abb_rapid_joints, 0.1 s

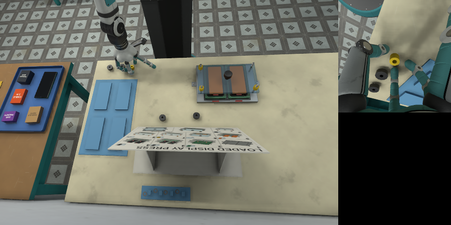R joints 28 38 133 -2 9 0, 369 -164 16, 0 0 -100, 90 -43 0, 43, tips 0 -30 146, 113 -37 129, 18 24 146, -18 24 146, -112 -36 129. Torso joints 780. Base. Camera 928 114 739, -39 -10 -92, -3 99 -10
MoveAbsJ [27.8,38.1,133.0,-1.9,9.0,-0.5], vmax, fine, tool0;
g_MoveTo 43.4;
Set_thumb [0.0,-29.7,146.5];
Set_index [112.8,-36.8,129.0];
Set_middle [17.7,24.1,146.4];
Set_ring [-17.6,23.7,146.2];
Set_little [-112.5,-36.4,129.2];
Set_torso [780.0];
Set_base [0.0,0.0,0.0];

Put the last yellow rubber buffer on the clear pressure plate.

g_MoveTo 36.9;
Set_thumb [0.0,-24.7,146.4];
Set_index [112.8,-36.9,128.9];
Set_middle [14.7,20.6,146.4];
Set_ring [-14.6,20.2,146.2];
Set_little [-112.0,-36.6,129.6];
